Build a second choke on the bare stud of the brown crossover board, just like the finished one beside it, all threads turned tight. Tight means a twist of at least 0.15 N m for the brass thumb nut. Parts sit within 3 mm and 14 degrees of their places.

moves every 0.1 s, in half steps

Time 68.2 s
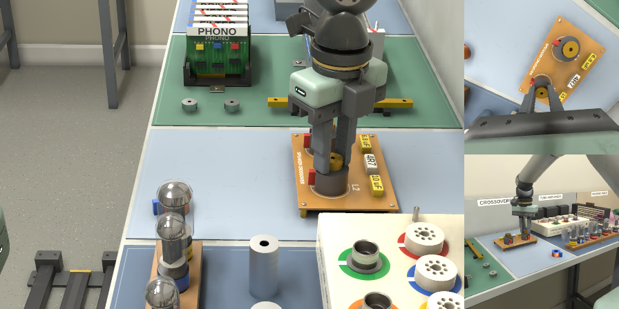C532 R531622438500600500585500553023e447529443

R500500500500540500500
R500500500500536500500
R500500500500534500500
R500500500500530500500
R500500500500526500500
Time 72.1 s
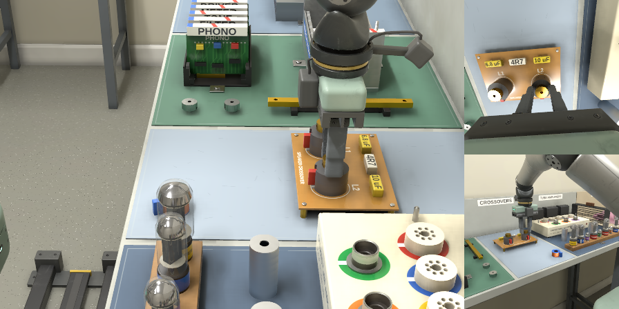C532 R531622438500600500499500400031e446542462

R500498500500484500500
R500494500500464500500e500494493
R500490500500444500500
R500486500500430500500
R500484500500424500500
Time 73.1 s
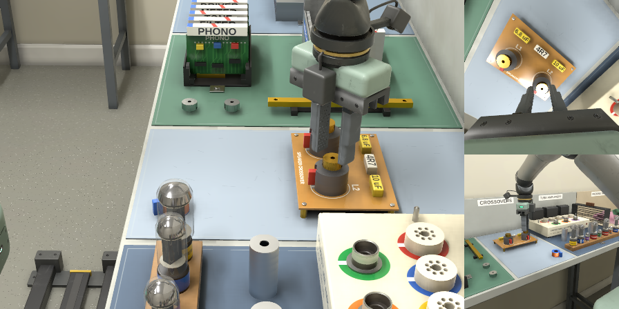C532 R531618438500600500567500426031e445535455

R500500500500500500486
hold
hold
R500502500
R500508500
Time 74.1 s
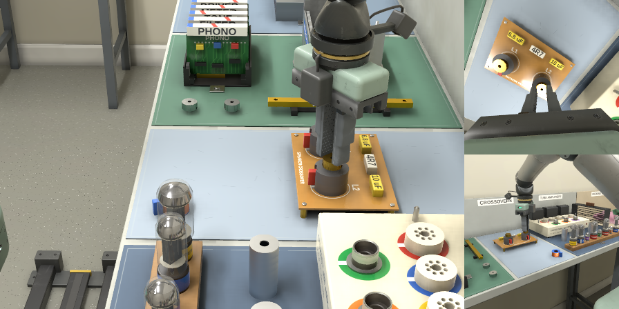C532 R531619438500600500555500417018e446536456

R500528500500538500500
R499528502499538502500
R499528502499538502500
R501528503500538500500
R501528503500538500500
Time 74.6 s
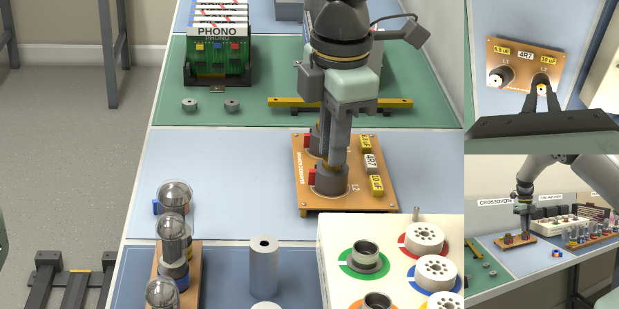C532 R531619437501600500524500403017e445538458

R501528503499538502500
R500530504499536502500
R500530504500524500500
hold
hold
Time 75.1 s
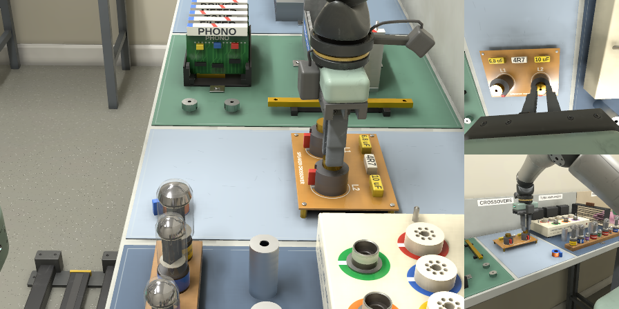C532 R531619437501600500503500400016e446540460

R501492503
R500484504499500502500
R499486502
hold
R502498501
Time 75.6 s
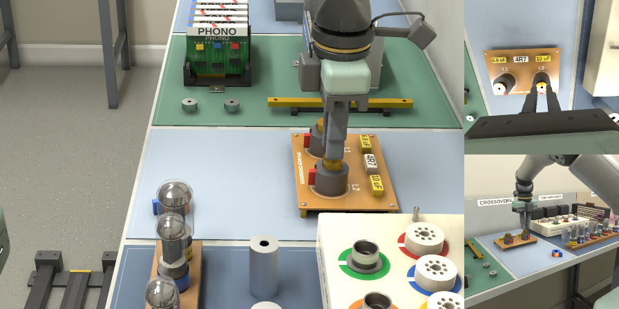C532 R531617438500600500503500400017e445539460

hold
R500500500500500500533
hold
hold
hold
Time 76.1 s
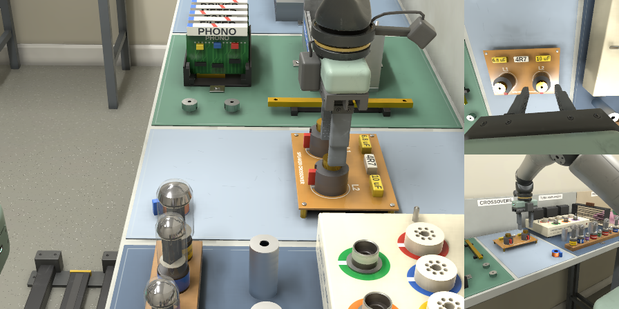C532 R531616438500600500503500400050e445539460

hold
hold
R500502500500484500467
R500502500500464500500
R501504498500444500500
R500506500500430500500
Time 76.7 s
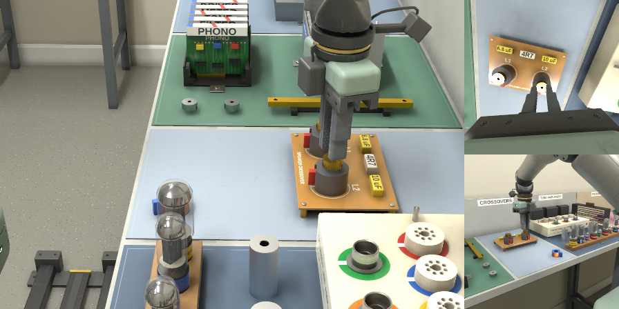C532 R531617438500600500535500406017e445537457

R500506500500424500500
R500504500500428500500e502486482
R501504498500454500500
hold
hold
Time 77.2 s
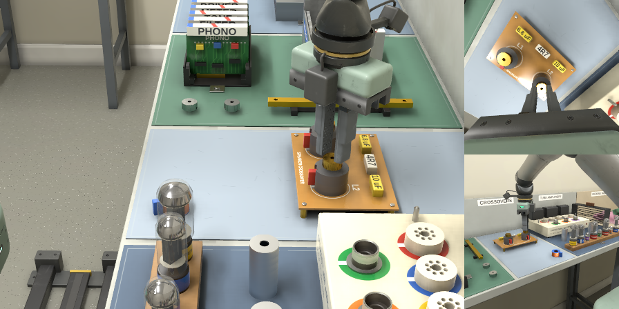C532 R531618438500600500570500429017e445534454

hold
R500502500500500500500
R501508503
R501514503
R501514503
R501520503
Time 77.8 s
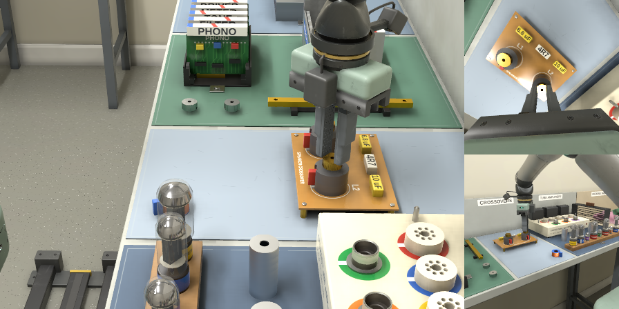C532 R531619438500600500571500429017e446535454

R501526503
R500532504
R500534504
R500536504501508503500
R500538504501520503500
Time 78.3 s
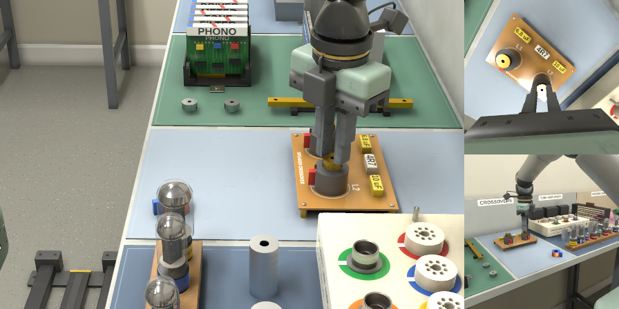C532 R531619438501600500567499426017e446535454

R500538504501530503500
R500538504501534503500
R498540506499534502500
R497538505499534502500
R497538505501534503500
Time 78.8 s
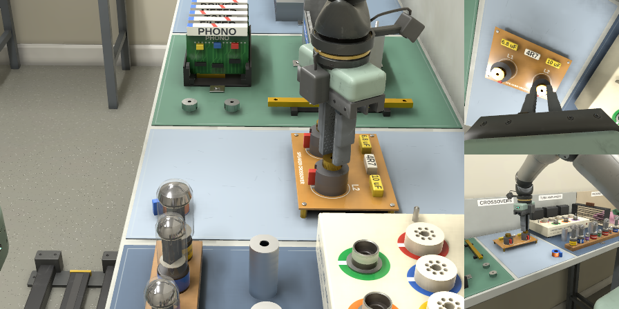C532 R531619438501600500542499409018e446537456

R497540505501534503500
R497540505501534503500
R497538505501534503500
R497538505501534503500
R498540506501534503500
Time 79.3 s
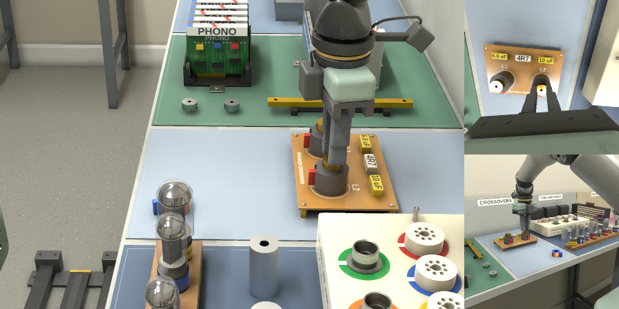C532 R531619438501600500513500401017e446539459

R498540506499526502500
R498540506499514502500
hold
hold
R500494500
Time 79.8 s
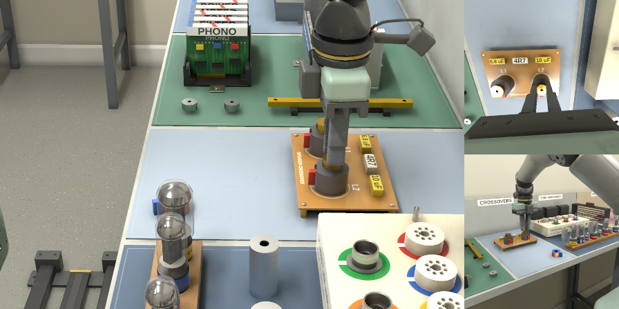C532 R531619438500600500504500400017e446540460

R497486501
R498486499
hold
hold
R498500499
R500500500500500500540
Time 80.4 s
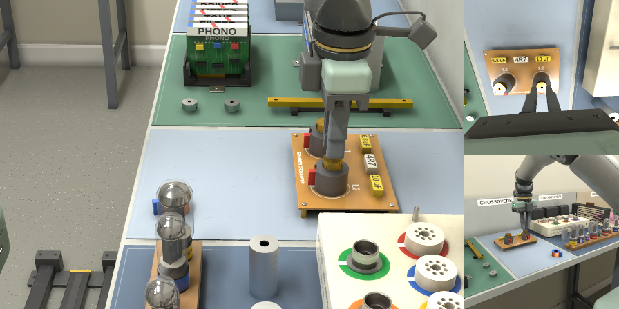C532 R531617438500600500503500400017e445539459

R500500500500500500540
R500502500500500500540
hold
R500498500
R500486500
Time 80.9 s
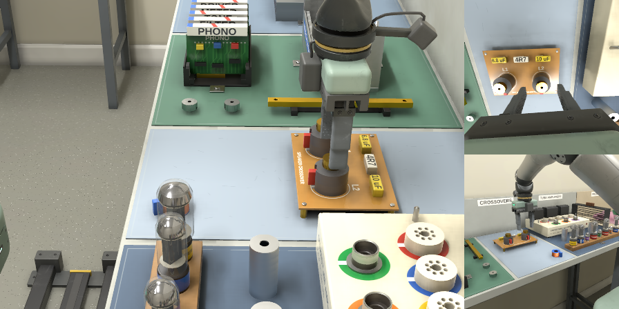C532 R531616438500600500503500400060e445538459

R500472500501500498500
R494450498501500487500
R486434496501500472500
R469428492501500461500e392438491
R458434488501500453500
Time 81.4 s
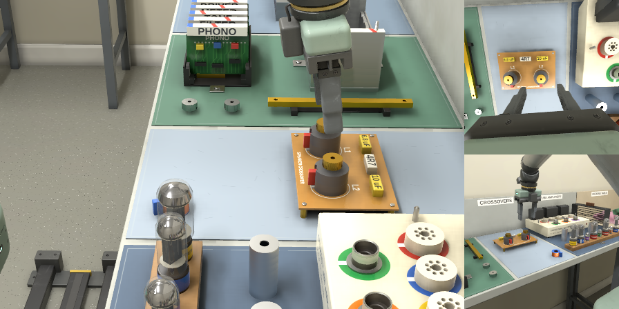C532 R528602437519598501503500400060e430528457

R451442488501500453500
R449454487501500461500e376460475
R457470489501500472500e408486496
R468482494499500483500e440502509
R485490498498500492500e470504509
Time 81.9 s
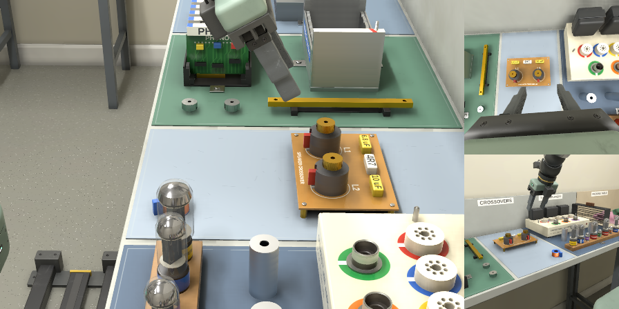C532 R516591434549587502503500400060e401519453

Re490502505
hold
hold
hold
hold
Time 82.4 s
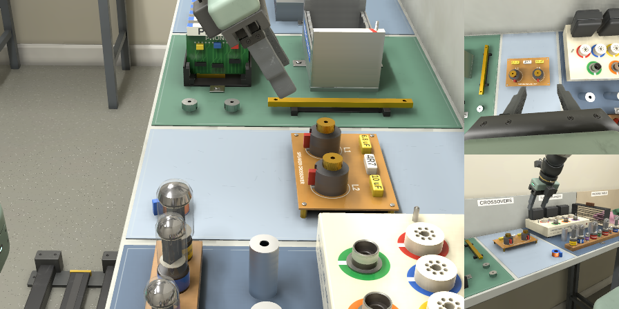C532 R515590434550587502504500400060e400519453

hold
hold
hold
hold
hold
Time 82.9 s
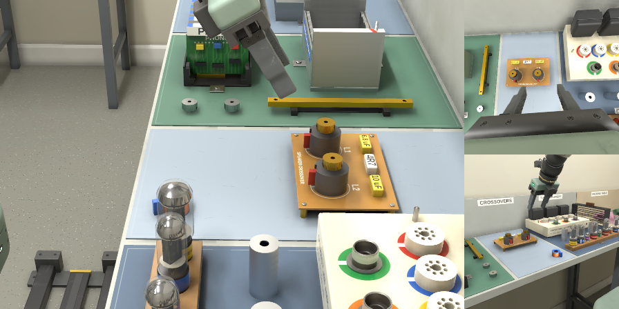C532 R515590434550587502504500400060e400519453

done
